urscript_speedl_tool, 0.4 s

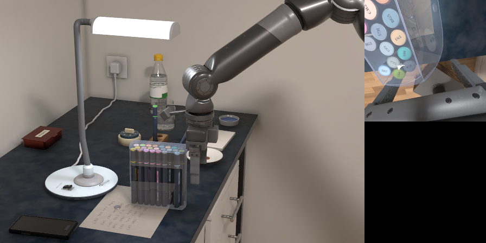R 48 612 1317, 1 100 0, 18 0 98, 110. Camera 710, 0 35 94, 100 -1 0

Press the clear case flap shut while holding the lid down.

speedl(in_tool([0.123, -0.005, 0.006, 0.00, 0.00, 0.00]), a=5)
rq_move(0)
